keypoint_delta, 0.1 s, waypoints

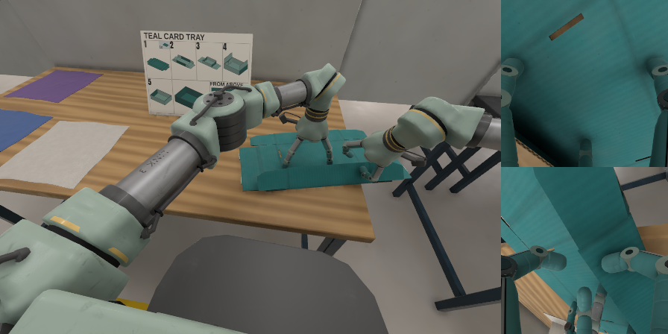R 328 438 416, -3 90 44, -83 22 -51, 44, tips 0 -30 133, 26 14 130, -26 15 132. L 178 465 467, 0 100 0, -7 0 100, 142, tips 0 83 146, 71 -41 146, -72 -39 147. Base. Head 10 48. Camera 1279, 0 75 66, 100 0 0

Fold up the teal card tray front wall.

R500505503504497504497500499t500500500i498500504m500500500 L501509499504501493496500507t500496501i493504503m507497502 B500500500
